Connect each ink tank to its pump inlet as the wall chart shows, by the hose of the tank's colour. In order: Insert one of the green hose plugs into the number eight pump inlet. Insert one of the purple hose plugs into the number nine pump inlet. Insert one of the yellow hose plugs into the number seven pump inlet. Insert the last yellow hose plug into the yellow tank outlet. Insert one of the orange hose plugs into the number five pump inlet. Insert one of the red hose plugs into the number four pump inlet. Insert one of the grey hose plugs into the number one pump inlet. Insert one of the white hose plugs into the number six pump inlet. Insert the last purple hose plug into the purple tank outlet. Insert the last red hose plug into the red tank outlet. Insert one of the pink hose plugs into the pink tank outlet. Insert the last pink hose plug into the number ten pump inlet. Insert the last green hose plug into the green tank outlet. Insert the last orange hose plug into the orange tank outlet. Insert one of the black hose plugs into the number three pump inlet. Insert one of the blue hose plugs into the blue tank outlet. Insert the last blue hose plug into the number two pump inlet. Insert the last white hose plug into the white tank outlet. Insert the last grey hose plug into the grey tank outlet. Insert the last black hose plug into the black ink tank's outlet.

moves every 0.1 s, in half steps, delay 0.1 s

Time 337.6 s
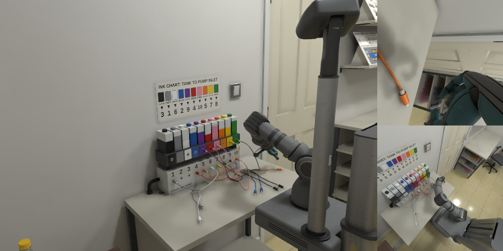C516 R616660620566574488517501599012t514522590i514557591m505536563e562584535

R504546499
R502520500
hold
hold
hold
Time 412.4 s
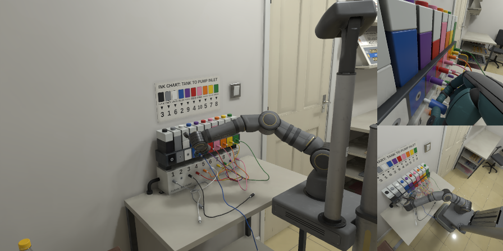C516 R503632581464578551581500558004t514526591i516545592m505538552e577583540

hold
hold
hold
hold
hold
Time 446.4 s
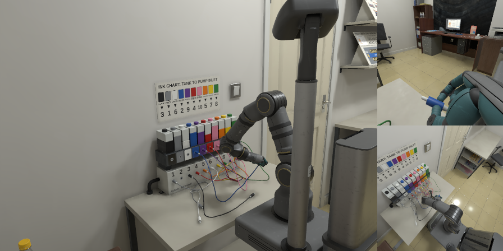C516 R573637558537573557584501446003t515528590i515547592m506538553e569552499

R411430448496442499500
R401444449494442500500
R395456450494444500500
R390470455492446502500
R385482459492446500500
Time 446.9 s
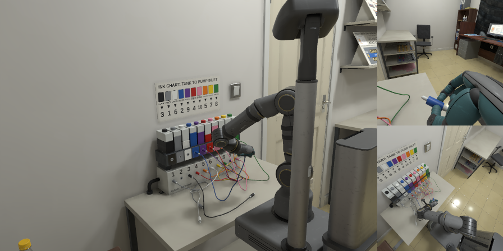C516 R552622546508575566599500489002t515528590i515547592m506538553e579548483

R380500466492446500500
R378518473494446500500
R381540486494450500500
R387560501496454499500
R395578518496460499500
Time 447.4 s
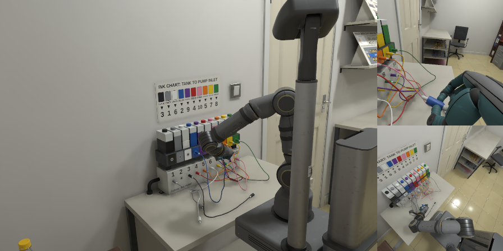C516 R527622539484578560597499526002t515528590i515547592m506538553e574549484

R404592530496464501500
R414600542496470501500
R423602554496476499500
R428600567494484500500e416560552
R433594577494488500500
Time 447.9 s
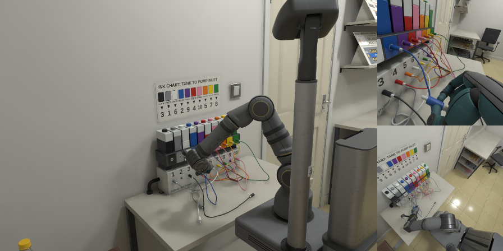C516 R504640543470580551585499552002t515528590i515547592m506538553e555557495

R436578582496494499500
R442560582498496499500
R452540574
R464524561
R481512538
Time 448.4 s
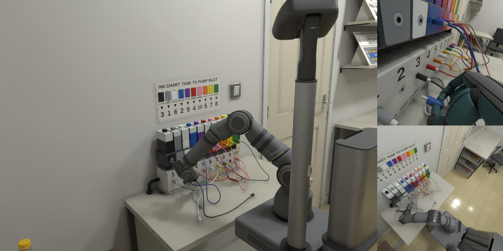C516 R487659560468583545581499558002t515528590i515547592m506538553e540572506

R493504520
Rt502518490i504482487m500500499
Rt501514493i503486490m500501498
Rt501510496i503489493
Ri502489493m500500499
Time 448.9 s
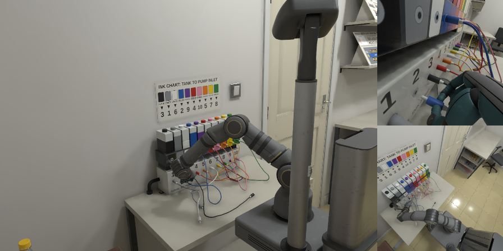C516 R484661565468583546581500558002t515528590i515547592m506538553e538575508

R503500503m500499501
R502502510498502499500
R500504515496504499500
R496502517
R494500516
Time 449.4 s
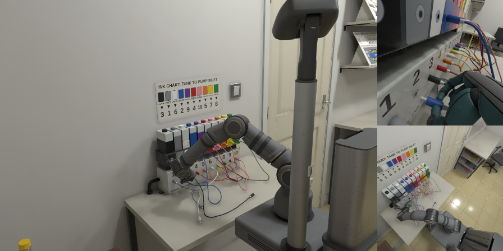C516 R484661566469584545582500557003t515527591i517547592m506538552e538576508

R493498514
R494498510
hold
Rt502511494i501488492
R499500502t502514493i501486490
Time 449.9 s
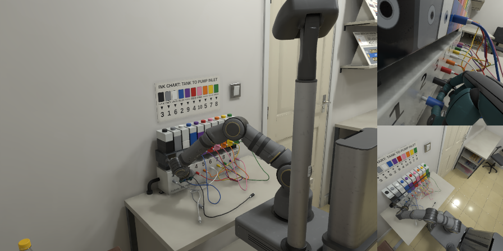C516 R483661569469584545583500556003t515527591i517547592m506538552e538578510

Ri502486490
Rt502510495i502489493
Rt503513494i503487492
R497498503t502510495i502490493
R491496506t503513494i503488492
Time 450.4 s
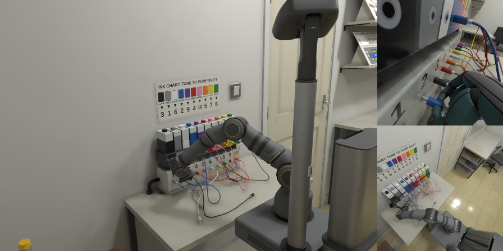C516 R483661569469584545582500557003t515528591i515547592m506538552e537578510

R486496510t502511495
R483498513t503514493i502486490
R483500515t503516492i504485489
R484500516t503518491i504483487
R484500516t504519490i505480485
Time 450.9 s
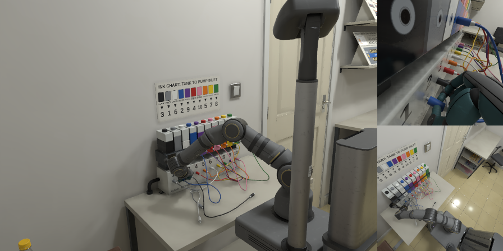C516 R481661570469584545583500556002t514528590i515548592m506538552e537580510

R487500514t504520487i505479484
R499500502t504520487
R509500494
R509500496
R506500499
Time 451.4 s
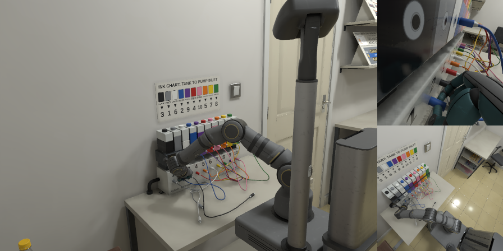C516 R481661571469584545583501556002t514529590i515548592m506538552e537580510

hold
hold
R500500506
R496500509
R497500511t503519487i505480485
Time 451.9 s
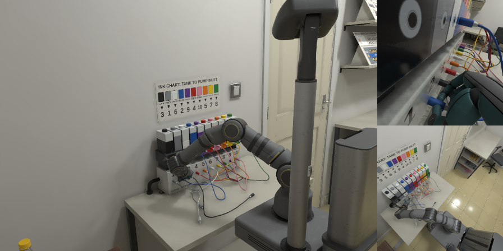C516 R481661571469584545582500557002t514529590i515548592m506538552e537579511

Rt503520487
R500500506t504521486i505479483
R500500502i505479484
hold
hold
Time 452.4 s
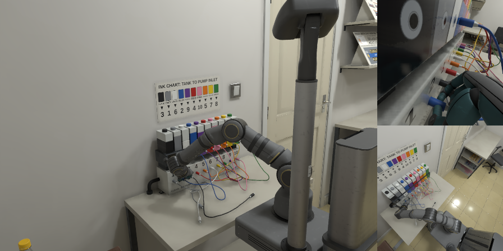C516 R481661571469584545582500557002t513529590i515548592m506538552e537580511

hold
Rt502511494i503488493
Rt500500499i500499500
Rt500499500i500501500
Rt500498500i500502500
Rt501498500i500502499
Rt501497500i500503500
Rt500493501i499508499m500499504
Rt500495501i499507500m500499505
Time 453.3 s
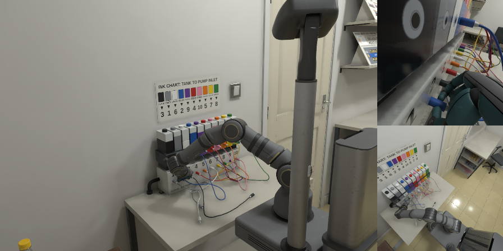C516 R481661571469584545582500557006t514526590i515551592m506538552e537580511

Rt500498501i499504500m500500505
Rm500500505
Rt501501500m500500505
hold
R507484494
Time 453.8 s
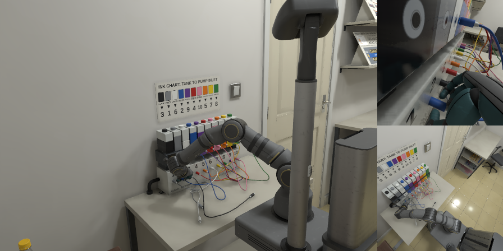C516 R481661571469584545582500557013t514522591i514557592m506537559e537580511

R514460482
R523442468500488498500m500500501
R528438454496464493500
R528448448495440489500
R525462444495422489500
